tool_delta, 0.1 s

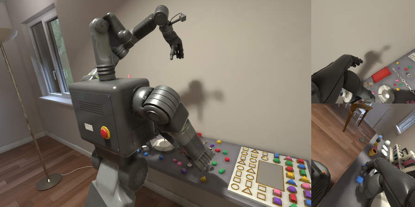R -115 578 870, 0 100 1, -88 0 48, 32, tips 15 23 124, 24 70 125, 6 70 125, -10 41 66, -21 39 60. L 115 17 901, 0 100 0, -58 0 -81, 96, tips 15 12 123, 21 -106 124, 4 -106 125, -13 -107 122, -28 -104 102. Base. Camera 608, -3 29 96, 100 9 0

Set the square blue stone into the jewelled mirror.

R500500505500500500499t500500500i500500500m500500500r500500500l501500500 L500500500500500500500 B500500500
